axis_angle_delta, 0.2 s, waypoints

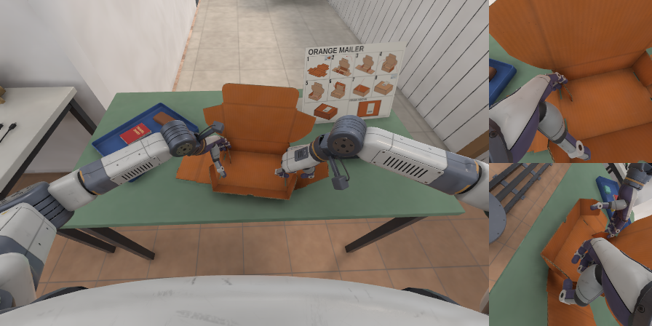R 443 -156 876, 13 -19 -97, 12 98 -17, 19, tips 17 23 107, 17 71 108, 6 43 74, -10 41 65, -21 39 59. L 525 64 850, -19 -46 -86, -98 1 21, 96, tips 15 25 116, 23 -119 116, 2 -118 118, -13 -119 114, -28 -115 93. Base. Head 0 55. Camera 120 0 1404, 58 0 -81, 0 -100 0

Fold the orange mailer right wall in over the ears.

right position: 0.3 -0.6 -2.9; rotation: 0.00 1.00 0.00 1.0; gripper: 1.9; thumb: 0.0 0.0 0.0; index: 0.0 0.0 0.0; middle: 0.0 0.1 -0.1; ring: 0.0 -0.1 0.1; little: 0.0 0.1 0.1
left position: -0.1 0.0 -0.7; rotation: -0.18 0.98 0.04 1.7; thumb: 0.0 0.0 0.0; index: -1.5 0.6 0.2; middle: 1.1 -0.5 -0.1; ring: 0.0 0.0 0.0; little: 0.0 0.0 0.0
base: 0.0 0.0 0.1
